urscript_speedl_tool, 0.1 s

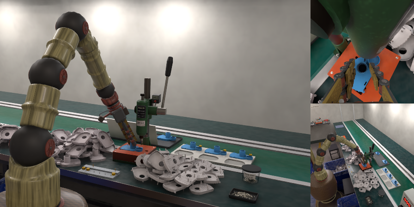R -93 507 1619, 45 89 12, 24 1 -97, 36. Base. Camera 596, 1 20 98, 100 -3 0

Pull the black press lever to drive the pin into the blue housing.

speedl(in_tool([0.014, 0.001, -0.173, 0.12, -0.14, 0.01]), a=5)
rq_move(109)
set_base([0.000, 0.000, 0.00])
